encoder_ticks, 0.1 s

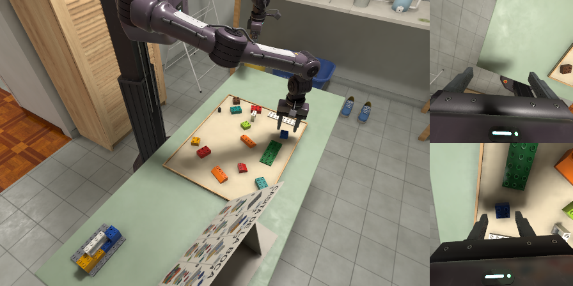R joints 77 14 -101 45 -71 1 33, 603 -151 59, 0 0 -100, -100 1 0, 54. L joints -48 130 28 121 -54 9 149, 403 281 177, 0 0 -100, 0 -100 0, 110. Torso joints 805. Base. Camera 478 -962 795, -14 66 -74, 97 22 1
2927,2205,896,2560,1241,2059,2425,54,1499,3527,2362,3420,1438,2146,3743,110,805,0,0,2048

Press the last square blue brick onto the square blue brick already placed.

2927,2210,897,2564,1241,2058,2424,54,1498,3527,2362,3420,1438,2146,3744,110,805,0,0,2048
